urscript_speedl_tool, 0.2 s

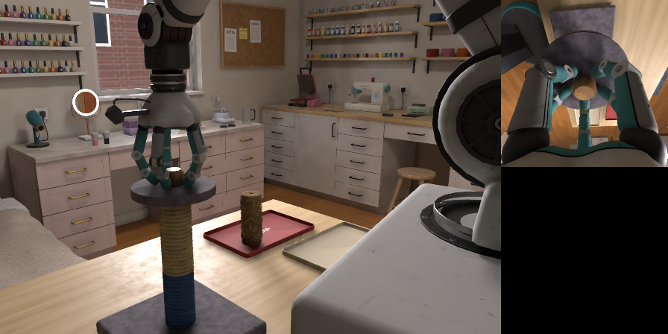R -138 197 716, 0 100 0, 23 0 97, 46, tips 0 -31 146, 30 -10 147, 19 26 147, -18 25 147, -30 -10 146. Camera 519, 0 25 97, 100 1 0

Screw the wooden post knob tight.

speedl(in_tool([-0.001, 0.000, -0.002, -0.01, 0.01, -2.05]), a=5)
rq_move(180)
set_thumb([0.000, 0.000, 0.000])
set_index([0.000, 0.000, 0.000])
set_middle([0.000, 0.000, 0.000])
set_ring([0.000, 0.000, 0.000])
set_little([0.000, 0.000, 0.000])
